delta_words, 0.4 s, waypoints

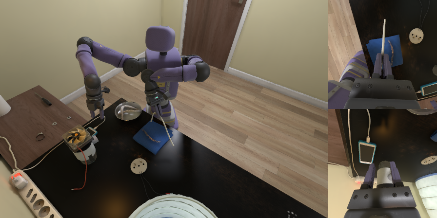R -302 635 559, -5 97 -25, 99 0 -17, 35. L -3 593 544, 28 87 -41, -82 0 -57, 4. Camera 758, 2 72 70, 100 -3 0

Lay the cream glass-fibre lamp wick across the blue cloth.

R right 0 tipaway 0 L left 1 down 12 close 4
